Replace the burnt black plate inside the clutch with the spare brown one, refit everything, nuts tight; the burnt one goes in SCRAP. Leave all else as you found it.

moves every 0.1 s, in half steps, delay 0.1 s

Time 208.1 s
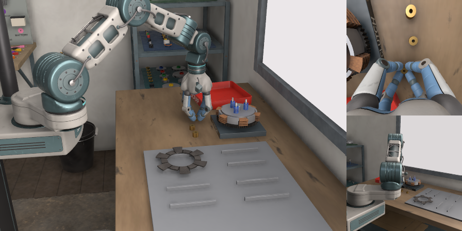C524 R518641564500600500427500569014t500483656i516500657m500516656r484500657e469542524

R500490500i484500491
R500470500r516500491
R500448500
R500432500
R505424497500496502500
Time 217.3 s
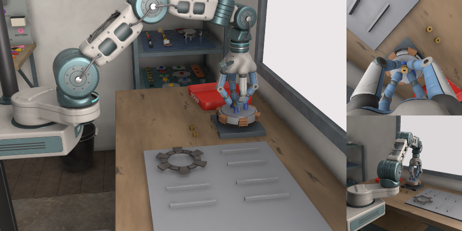C524 R549617542500600500472500596027t500477657i523500658m500523658r477500658e482539517

R500504500500380500500
R500504500500380500500
R500504500500388498500e499512496
R500502500500428498500
hold
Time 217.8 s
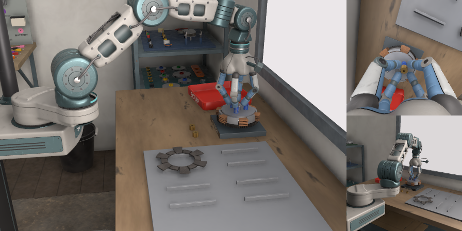C524 R549618542500600500402500519027t500477657i523500658m500523658r477500658e483541516

R500500502500496500500
hold
Rt500505500i494500500m500495500r506500500
R500498500500504500500
R500498500500506500500t500505500i494500500m500494500r506500500
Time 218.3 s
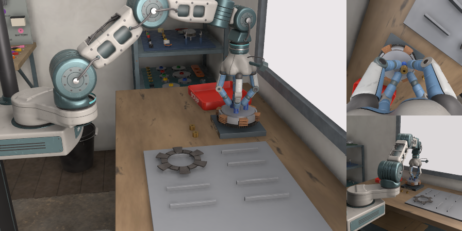C524 R549619542500600500400500508025t500478658i522500658m500522658r478500658e483541516

R500500500500508500500t500505500i494500500m500494500r506500500
R500500500500510500500t500502499i496500498m500497498r504500498
R500500500500510500500t500506496i490500494m500490494r511500494
R500500500500520500500t500510494i483500490m500484491r517500490
R500500498500556500500t500511494i482500490m500483491r518500490
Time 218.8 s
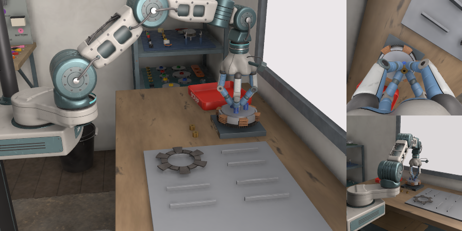C524 R549618542500600500401500515015t500483657i517500658m500517657r483500658e483541516

R500498498500596500500
R500498500500616500500
R500498500500620500500
R500498500500618500500
R500498500500618500500e500496500
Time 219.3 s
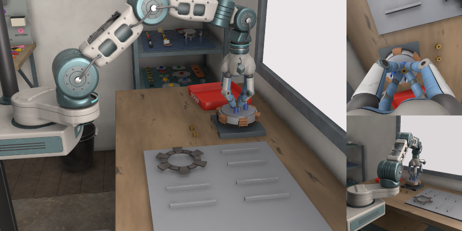C524 R549619542500600500444500583013t500484656i516500657m500516657r484500657e483539517

R498498500500620500500
R498498500500620500500
R500498500500620500500
R500498500500618500500
R500498498500618500500e500498502
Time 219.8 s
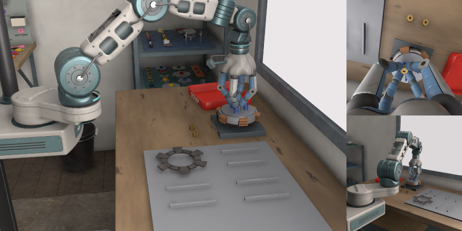C524 R549619542500600500548500588013t500484656i516500657m500516657r484500657e483537518

R500498500500620500500
R500498500500620500500
R500498500500620500500
R500498500500620500500
R498498500500618500500
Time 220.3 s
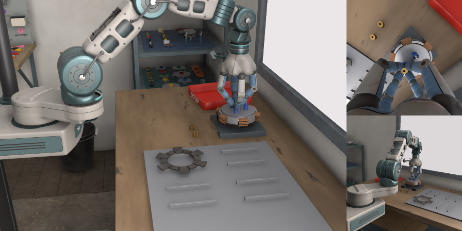C524 R549619542500600500600500497013t500484656i516500657m500516657r484500657e483536520

R498498500500618500500e498496502
R500498500500620500500
R500498500500620500500
R500498500500618500500
R500498500500618498500
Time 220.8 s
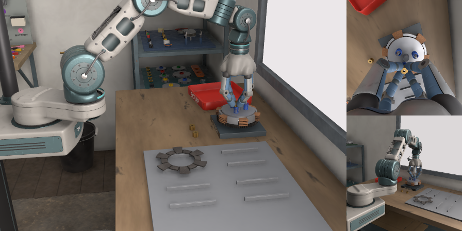C524 R549619542500600500543500410013t500484656i516500657m500516657r484500657e483534521

R500498500500620498500
R500498500500620500500
R500498500500620500500e500498502
R500498500500620500500
R500498500500610500500
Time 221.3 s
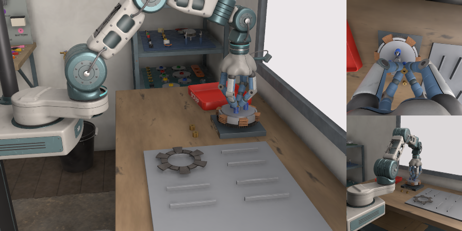C524 R549619542500600500439500421013t500484656i516500657m500516657r484500657e483533523

R500500500500570500500r518500489
hold
R500498500500504500500
hold
hold
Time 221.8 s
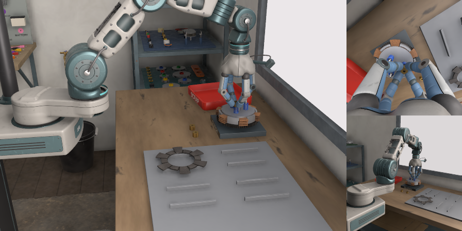C524 R549619542500600500407500462013t500484656i516500657m500516657r484500657e483532524

hold
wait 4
R500496500500496500500t500505498i491500496m500492496r509500496
R500496500500486500500t500501500i501500500m500499500r501500500
R500494500500446500500t500498500i502500500m500502500r498500500
R500494498500404500500t500496500i504500500m500504500r496500500
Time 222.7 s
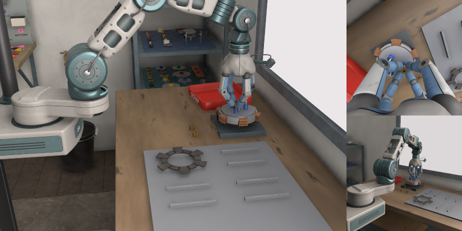C524 R549619542500600500411500454015t500483657i518500658m500517657r483500658e483532524

R498494498500384500500m500503499r497500499
R498496498500380500500
R500498502500380500500t500498500i503500500m500502500r497500500
R500500500500380500500
R500500500500378502500m500502501e501512485
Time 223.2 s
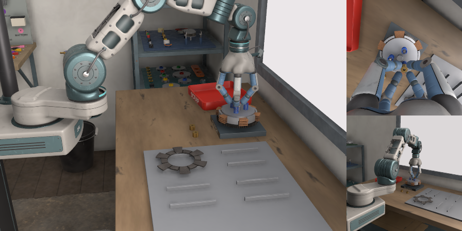C524 R549617542500600499497499400023t500479657i522500657m500521657r479500657e482533523

R500500500500378502500t500499500
R500500498500380500500
R500500500500380500500t500499501
R500500500500380500500
R500500500500378502500
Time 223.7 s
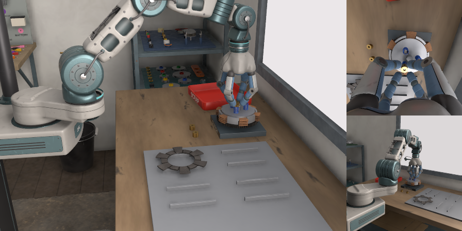C524 R549617542500600499588500453026t500477657i523500657m500523658r477500657e482535520

R500500500500378502500
R500500500500380500500
R500500500500380500500e500514490
R500500500500380500500
R500500498500380500500
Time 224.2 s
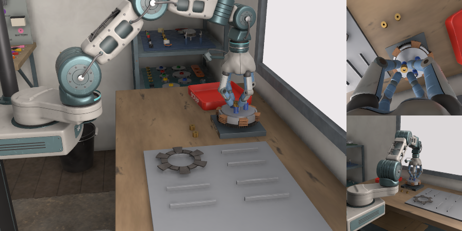C524 R549617542500600500581500559027t500477658i523500657m500523658r477500657e482537519

R500500500500378500500
R500500502500378500500
R500500500500380500500
R500500500500380500500
R500500500500380500500
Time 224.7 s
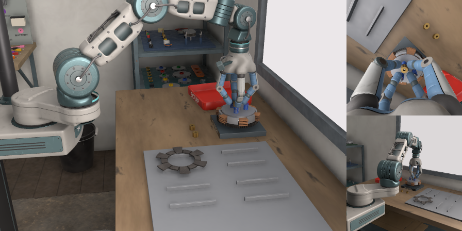C524 R549618542500600500483500598027t500477658i523500657m500523658r477500657e482538517

R500502500498380500500
R500504500500380500500e503514495
R498504500500378500500
R500504498500388500500
R500502500500428500500
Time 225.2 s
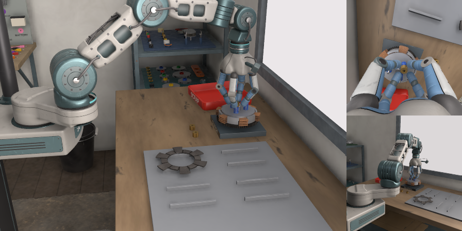C524 R549618542500600500404500528027t500477658i523500657m500523658r477500657e483541516

hold
hold
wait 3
R500500500
R500502500
hold
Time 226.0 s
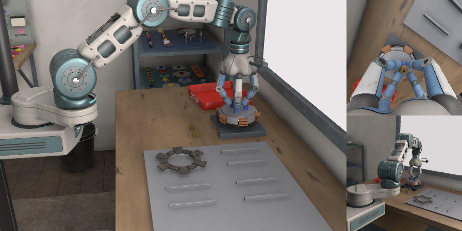C524 R549618542500600500400500508027t500477658i523500657m500523658r477500657e483541516

hold
hold
R500498502500502500500t500506500i495500500m500495500r505500500
R500498502500506500500
R500500500500508500500t500506500i495500500m500494500r505500500
R500500498500510500500t500505500i495500500m500494500r505500500
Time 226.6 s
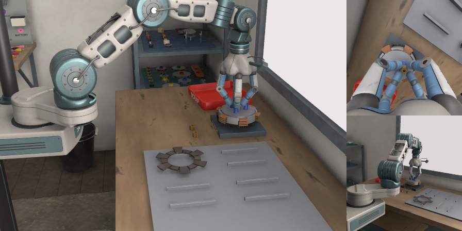C524 R549619542500600500400500510019t500481658i520500658m500520658r480500657e483541516

R500500500500510500500t500502499i497500500m500497499r503500500
R500500500500520500500t500506497i493500497m500492496r507500497
R500502500500556500500t500510494i486500492m500486492r513500492
R500500500500596500500t500513493i482500489m500481489r518500489
R498500500500614500500i483500490r517500490e498496500
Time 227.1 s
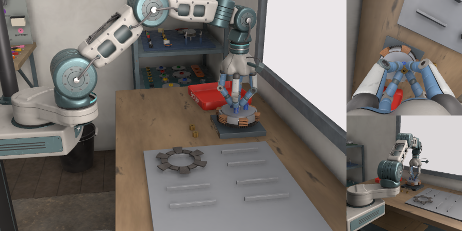C524 R549619542500600500405500532014t500484658i517500658m500517658r483500657e483540517

R498500500500618500500
R500498500500620500500m500483490r516500491
R500498500500620500500i484500491
R500498500500620500500
R498498500500620500500e500498502
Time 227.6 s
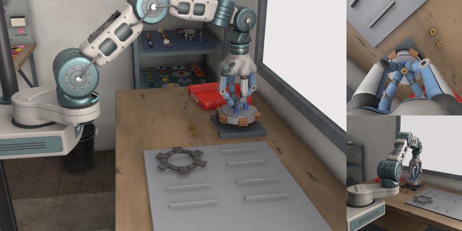C524 R549619542500600500484500599013t500484657i516500657m500516657r484500657e483538517

R500498500500618500500
R500498500500618500500
R500498500500620500500
R500498500500620500500
R500498500500618500500
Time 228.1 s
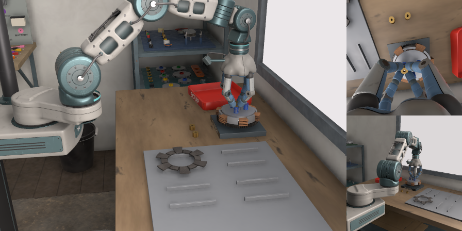C524 R549619542500600500581500559013t500484657i516500657m500516657r484500657e483537519

R500498500500618500500
R500498500500620500500e500498500
R500498500500620500500
R500500500500620500500
R500500500500620498500
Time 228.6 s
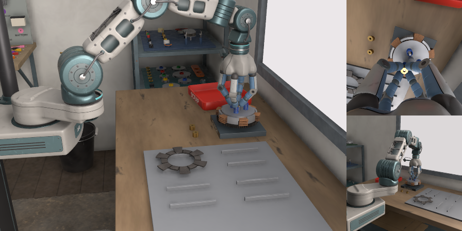C524 R549619542499600500589500455013t500484657i516500657m500516657r484500657e483536520

R500498500500618498500
R500498500500618500500
R500500500500620500500
R500500500500620500500
R500498500500618500500e498498502
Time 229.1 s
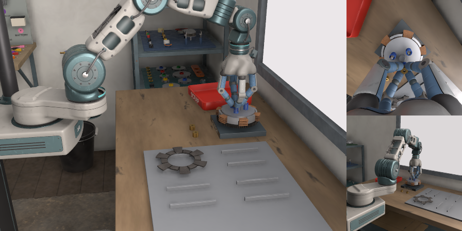C524 R549619542500600500501500400013t500484657i516500657m500516657r484500657e483533522

R500498500500618500500
R500500500500620498500
R500500500498612500500
R500498500500570500500
R500498498500526500500
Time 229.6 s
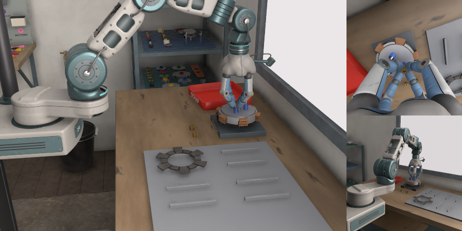C524 R549619542500600500412500452013t500484657i516500657m500516657r484500657e483532524

hold
hold
R500498500500496500500t500506497i492500496m500491496r508500496
R500498500500486500500t500499500i499500500m500499500r499500500
R500496500500446500500t500498500i502500500m500502500r498500500
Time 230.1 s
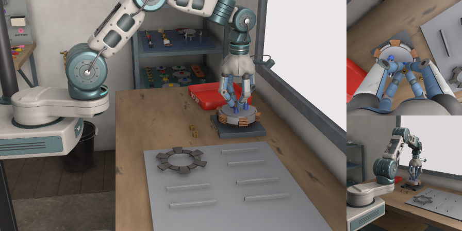C524 R549619542500600500408500461014t500484657i517500657m500517657r484500657e482532525

R500496500500404500500t500496500i504500500m500504500r496500500
R498496500500384500500t500496499i504500499m500504499r496500499
R498496500500380500500t500497500r497500500
R500498500500378500500t500498500i502500500m500502500
R500500498500378500500r499500501e501510485
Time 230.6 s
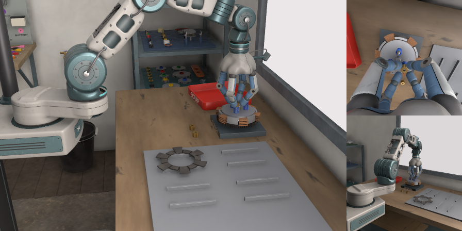C524 R549618542500600500464500407023t500479657i521500657m500521657r479500657e482532523

R500500500500380500500t500499501i501500501
R500498498500380500500t500499500m500501500r499500500
R500500502500378502500
R500502500500378502500
R500500500500380500500
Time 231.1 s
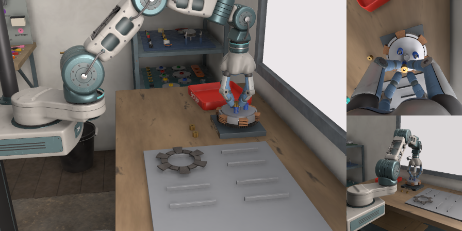C524 R549618542500600500569500427026t500477657i523500657m500522657r477500657e482534521

R500498500500380500500
R500500500500380500500
R500500500500380500500e502512489
R500500500500380500500
R500500498500378500500
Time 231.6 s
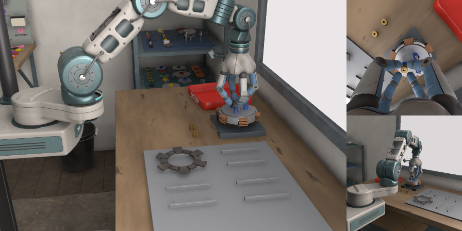C524 R549618542500600500596500529026t500477657i523500658m500523657r477500657e482536519

R500500500500378500500
R500500500500380500500
R500500500500380500500
R500500500500380500500
R500500502500380500500
